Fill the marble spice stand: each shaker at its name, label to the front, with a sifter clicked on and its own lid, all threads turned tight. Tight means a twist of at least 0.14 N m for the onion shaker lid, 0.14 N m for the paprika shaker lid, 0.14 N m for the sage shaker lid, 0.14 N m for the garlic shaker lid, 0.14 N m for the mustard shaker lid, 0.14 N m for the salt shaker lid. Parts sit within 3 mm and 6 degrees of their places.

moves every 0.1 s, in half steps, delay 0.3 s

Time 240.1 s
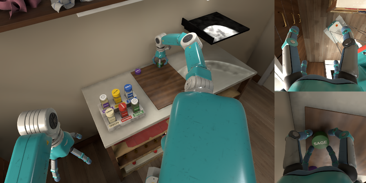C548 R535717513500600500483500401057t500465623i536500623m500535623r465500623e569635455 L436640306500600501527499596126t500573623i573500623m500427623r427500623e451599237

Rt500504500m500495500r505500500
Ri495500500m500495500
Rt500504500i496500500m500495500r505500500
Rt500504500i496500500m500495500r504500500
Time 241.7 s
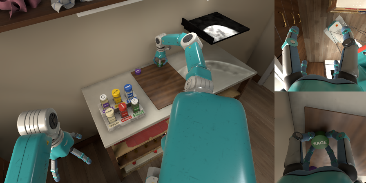C548 R535717513500600500483500402039t500473622i527500622m500526622r474500622e569635455 L436640306500600501527499596126t500573623i573500623m500427623r427500623e451599237

R497464489500496500500
R488446468500480500500
R478440447500458500500
R473448435500430500500
R474460431498408500500
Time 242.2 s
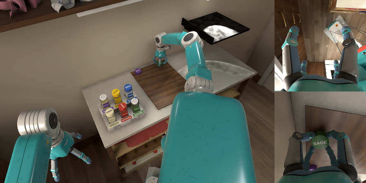C548 R534712511500600500486500401039t500473622i527500622m500526622r474500622e572629454 L436640306500600501527499596126t500573623i573500623m500427623r427500623e451599237

R474468433498396500500
R472470433498394500500
R472470433498394500500
R472470433500394500500
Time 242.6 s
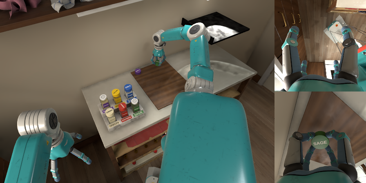C548 R529703500500600500531500405039t500473622i527500622m500526622r474500622e575619452 L436640306500600501527499596126t500573623i573500623m500427623r427500623e451599237

R472472433500394500500
R472472433498394500500
R472474433498394500500
R472474433498396500500
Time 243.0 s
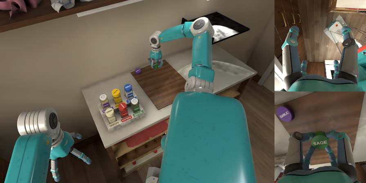C548 R523697485500600501590500456039t500473622i527500622m500526622r474500622e577611448 L436640306500600501527499596126t500573623i573500623m500427623r427500623e451599237

R472474433498394500500
R472474433498394500500
R472474433498394500500
R470476432498394500500
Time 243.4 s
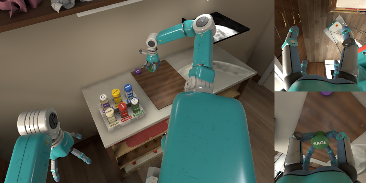C548 R516691471500600500595500532039t500473622i527500622m500526622r474500622e578607447 L436640306500600501527499596126t500573623i573500623m500427623r427500623e451599237

R470476432498394500500
R470476430498394500500
R472478431498394500500
R472478433500394500500
